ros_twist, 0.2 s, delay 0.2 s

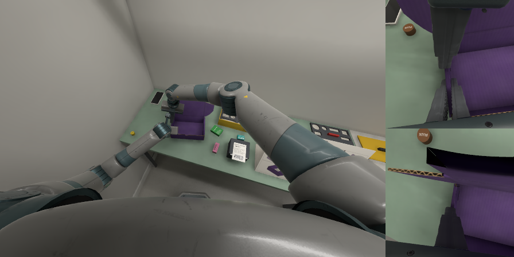R 638 174 87, 1 18 -98, -3 -98 -18, 0. L 601 174 40, 57 -2 -82, -3 -100 0, 8. Base. Head 3 57. Camera 120 3 806, 54 3 -84, 5 -100 0

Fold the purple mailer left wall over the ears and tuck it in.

right_twist: {linear: {x: 0.000, y: 0.000, z: 0.000}, angular: {x: 0.00, y: 0.00, z: 0.00}}
right_gripper: {position: 0.000}
left_twist: {linear: {x: 0.000, y: 0.000, z: 0.002}, angular: {x: 0.02, y: -0.02, z: 0.00}}
left_gripper: {position: 0.009}
cmd_vel: {linear: {x: 0.000, y: 0.000}, angular: {z: 0.00}}
head: {pan: 0.00, tilt: 0.00}
